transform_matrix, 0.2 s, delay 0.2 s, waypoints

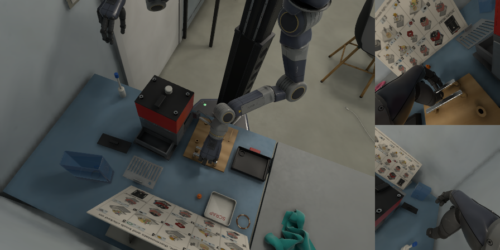R 460 -273 421, 24 9 -97, 91 33 26, 70, tips 15 4 124, 24 89 125, 7 89 125, -10 40 66, -21 39 59. L 461 211 56, 0 0 -100, -93 -36 0, 9, tips 15 -34 124, 24 -59 125, 6 -58 126, -10 -40 66, -21 -39 60. Base. Camera 825 400 1068, -37 -31 -88, -68 73 4
right matrix: -0.338 0.909 0.244 0.460 0.941 0.326 0.089 -0.273 0.001 0.260 -0.966 0.421; gripper: 0.070; thumb: 0.015 0.004 0.124; index: 0.024 0.089 0.125; middle: 0.007 0.089 0.125; ring: -0.010 0.040 0.066; little: -0.021 0.039 0.059
left matrix: 0.356 -0.935 0.003 0.461 -0.935 -0.356 -0.005 0.211 0.005 -0.001 -1.000 0.056; gripper: 0.009; thumb: 0.015 -0.034 0.124; index: 0.024 -0.059 0.125; middle: 0.006 -0.058 0.126; ring: -0.010 -0.040 0.066; little: -0.021 -0.039 0.060
base: 0.000 0.000 0.000

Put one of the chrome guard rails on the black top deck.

right matrix: -0.336 0.913 0.232 0.460 0.942 0.325 0.083 -0.273 0.000 0.247 -0.969 0.421; gripper: 0.071
left matrix: 0.351 -0.936 0.000 0.461 -0.936 -0.351 0.002 0.211 -0.002 -0.001 -1.000 0.057; gripper: 0.000; thumb: 0.017 -0.047 0.120; index: 0.023 -0.054 0.124; middle: 0.006 -0.052 0.123; ring: -0.010 -0.041 0.064; little: -0.021 -0.039 0.058
